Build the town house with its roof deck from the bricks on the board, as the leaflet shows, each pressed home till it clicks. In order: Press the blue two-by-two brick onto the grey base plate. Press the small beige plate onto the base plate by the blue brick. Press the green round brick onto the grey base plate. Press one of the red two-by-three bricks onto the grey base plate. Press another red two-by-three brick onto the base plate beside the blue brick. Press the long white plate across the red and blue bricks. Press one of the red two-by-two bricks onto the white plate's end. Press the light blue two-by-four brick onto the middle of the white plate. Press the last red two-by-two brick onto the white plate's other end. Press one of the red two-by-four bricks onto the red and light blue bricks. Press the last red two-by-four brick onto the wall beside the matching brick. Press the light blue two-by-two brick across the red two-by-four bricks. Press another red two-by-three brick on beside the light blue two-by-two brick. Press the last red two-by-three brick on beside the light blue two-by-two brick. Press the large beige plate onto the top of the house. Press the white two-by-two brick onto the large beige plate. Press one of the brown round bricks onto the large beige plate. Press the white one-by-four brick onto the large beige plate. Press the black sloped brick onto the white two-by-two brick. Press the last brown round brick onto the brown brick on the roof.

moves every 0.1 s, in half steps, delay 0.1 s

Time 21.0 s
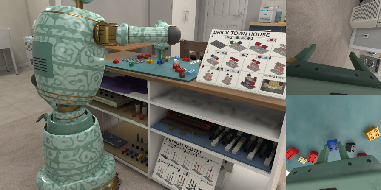C521 R532579613500600500446500584031e538529542 L317697602424565504441428538110e344596572

R426476574500494500500
R424482576500494500500
R420488578502492500500
R420494578502492500500
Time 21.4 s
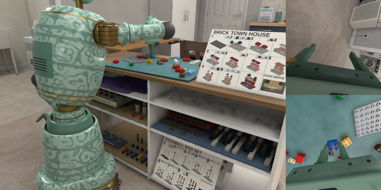C521 R515573629500600499443501582031e533525560 L317697602424565504441428538110e344596572

R422502576502492500500
R424508576502492500500
R426514572502494500500
R432516566502496500500
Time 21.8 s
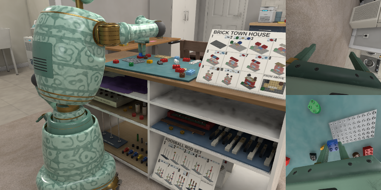C521 R500573643500600499439501579031e521524577 L317697602424565504441428538110e344596572

R450516548502496500500
R470510530
R488504514
R496502504
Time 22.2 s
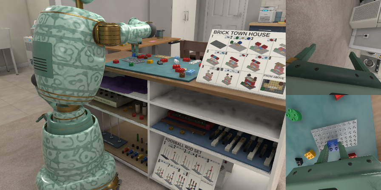C521 R486576656500600499436500577031e510526588 L317697602424565504441428538110e344596572

hold
hold
R504508506502500498500
R506518512504502498500
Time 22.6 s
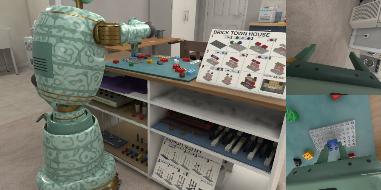C521 R486576656500600500436500577031e510527588 L317697602424565504441428538110e344596572

R504520508
R502514502
R500512500
R500512500
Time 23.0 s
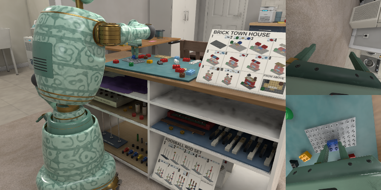C521 R487580658500600501437499577031e509529588 L317697602424565504441428538110e344596572

R502508498
R504502496
R498500496
R492500498
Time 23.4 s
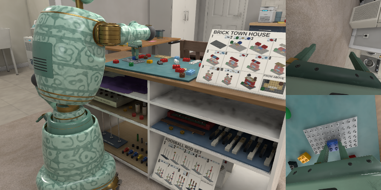C521 R487582658500600501437499577031e509530588 L317697602424565504441428538110e344596572

R494500504
R500502506
R502516502
R502530498
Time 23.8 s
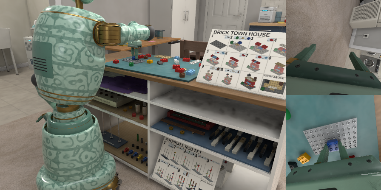C521 R486582658500600501437500577031e508530589 L317697602424565504441428538110e344596572

R502534498
R502532498498500500500
R502520498
R502510498
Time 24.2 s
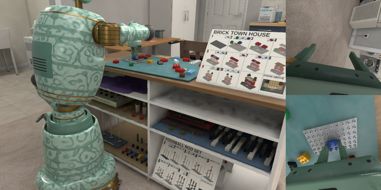C521 R486582658500600502437499577031e508531589 L317697602424565504441428538110e344596572

R502506498
hold
hold
R502500498
R502494498
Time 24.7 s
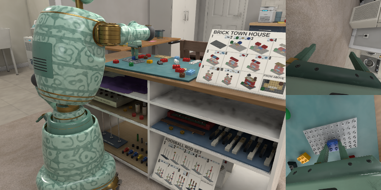C521 R486582658500600501436499577031e509531589 L317697602424565504441428538110e344596572

R502492500
hold
R498502500
R498506500502500500500e502496498
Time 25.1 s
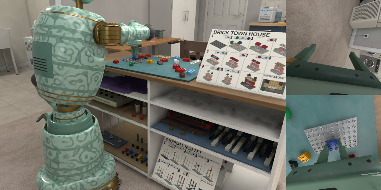C521 R487581658501600501437500577031e509530589 L317697602424565504441428538110e344596572

R498504498
R498500496
R500500496
R504500498
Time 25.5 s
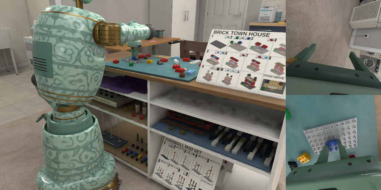C521 R486582658501600502437499577031e509529588 L317697602424565504441428538110e344596572

R506500502
R502500506
R496500506
R494500502
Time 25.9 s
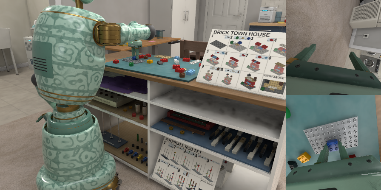C521 R487582658500600502437499577031e509530588 L317697602424565504441428538110e344596572

R494500496
R496502494
R500502496
R502506500
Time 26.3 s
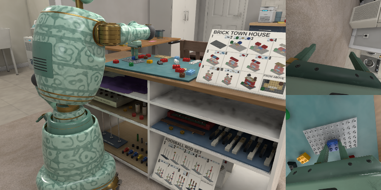C521 R486582658501600502437499577031e509530588 L317697602424565504441428538110e344596572

R504520500
R502532500
R502530500
R502528500
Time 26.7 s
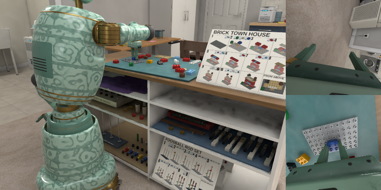C521 R486583658500600502436499577031e509531589 L317697602424565504441428538110e344596572

R504514500
R504502500
R504500500
R502498500
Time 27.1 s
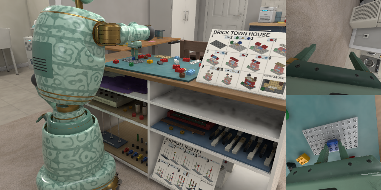C521 R486583658500600501436499577031e509531589 L317697602424565504441428538110e344596572

hold
hold
R500500500500500500513
hold
hold
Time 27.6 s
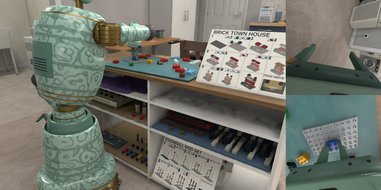C521 R487583658501600502437499577042e509530588 L317697602424565504441428538110e344596572

R500498498
R500490498
R502476498
R510464490
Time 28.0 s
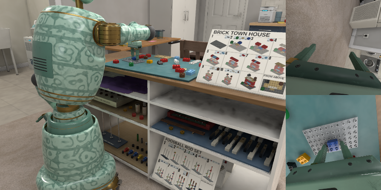C521 R487582658500600502437499577044e509530588 L317697602424565504441428538110e344596572

R524458476500502500500
R544460458500508500500
R564470440498516500500
R578478426498522500500
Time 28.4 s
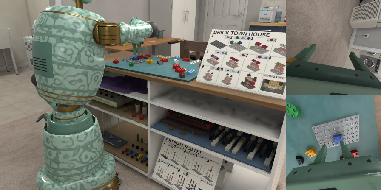C521 R492575654501600502439499579044e515525584 L317697602424565504441428538110e344596572

R582484420498528500500
R584486418498534502486
R582488420498538502500
R584492418498540500500
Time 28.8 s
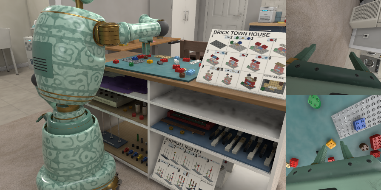C521 R509571638501600502455499589038e528522568 L317697602424565504441428538110e344596572

R584496420498540500500
R584500420498540500500
R584502418498540502500
R582506420498540502500
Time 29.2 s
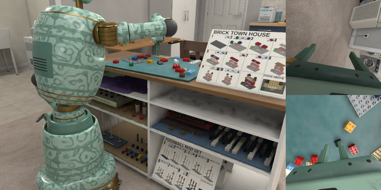C521 R525569624501600501479499598030e536521549 L317697602424565504441428538110e344596572

R584508420498540500500
R582512422498538500500
R582514420498538500500
R582518422498534500500
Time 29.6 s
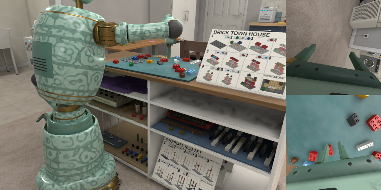C521 R545571606500600501512499599030e540522533 L317697602424565504441428538110e344596572

R578520426500526500500
R564518438500518500500
R542512458498512498500
R524506478498506498500
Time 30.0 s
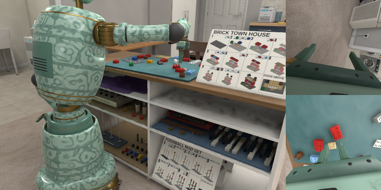C521 R562575591499600501531500595030e540525521 L317697602424565504441428538110e344596572

R510502490
hold
hold
hold
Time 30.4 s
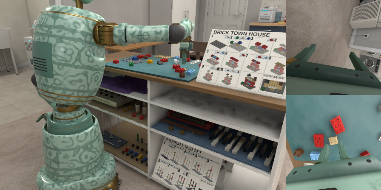C521 R565576588500600500534500594030e540525520 L317697602424565504441428538110e344596572

R500524500e500502500
R502548500
R502546498
R500528498
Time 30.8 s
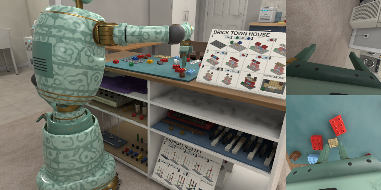C521 R565583588500600499534501594030e540526520 L317697602424565504441428538110e344596572

R498510500502500500500
R498504500
hold
hold
